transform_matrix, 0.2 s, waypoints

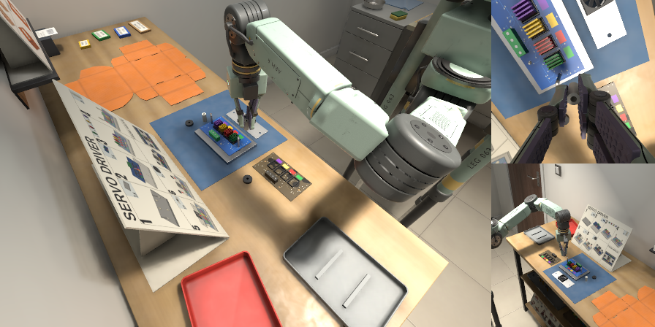R 566 -299 120, 0 0 -100, -92 40 0, 11. Base. Camera 870 101 564, -38 -50 -78, -80 60 1
matrix: -0.397 -0.918 -0.002 0.566 -0.918 0.397 0.000 -0.299 0.001 0.002 -1.000 0.120; gripper: 0.011
base: 0.000 0.000 0.000

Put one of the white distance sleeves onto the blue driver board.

matrix: -0.473 -0.881 0.000 0.586 -0.881 0.473 0.003 -0.303 -0.003 0.002 -1.000 0.109; gripper: 0.009
